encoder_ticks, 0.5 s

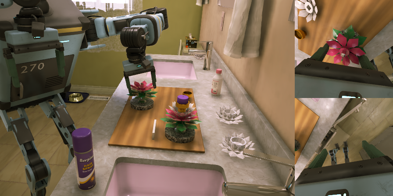R joints 148 39 -92 106 -68 98 -112, 470 -167 221, 0 0 -100, 0 -100 0, 110. L joints 138 42 -103 114 93 -94 36, 475 219 85, 2 22 -98, -57 -80 -19, 89. Torso joints 310. Base. Camera 1077 -404 426, -62 67 -41, 73 68 2
3727,2494,1007,3258,1275,3161,779,110,3616,2524,876,3348,3107,977,2457,89,310,0,0,2048

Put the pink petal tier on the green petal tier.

3727,2494,1007,3258,1275,3161,779,110,3619,2524,878,3347,3111,973,2456,108,310,0,0,2048
